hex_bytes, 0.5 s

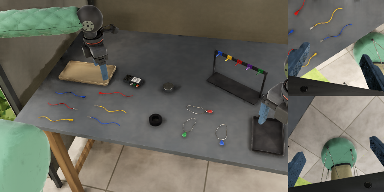R 295 611 470, 0 100 0, 60 0 -80, 110. L -215 700 873, 0 100 0, 42 0 -91, 86. Camera 965, -5 70 72, 100 8 0

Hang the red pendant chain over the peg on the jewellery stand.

8057FF8038008008000008A1891C537EF80DB1E5D0
